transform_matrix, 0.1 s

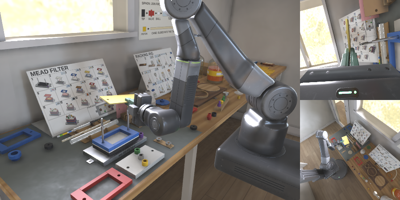R 509 208 188, 96 -28 -2, 1 12 -99, 3. Base. Camera -80 817 522, 58 -73 -36, -78 -63 3
matrix: -0.281 0.014 0.960 0.509 -0.952 0.120 -0.281 0.208 -0.119 -0.993 -0.020 0.188; gripper: 0.003
base: 0.000 0.000 0.000

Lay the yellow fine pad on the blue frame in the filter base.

matrix: -0.050 0.004 0.999 0.495 -0.999 0.017 -0.050 0.248 -0.017 -1.000 0.003 0.173; gripper: 0.000
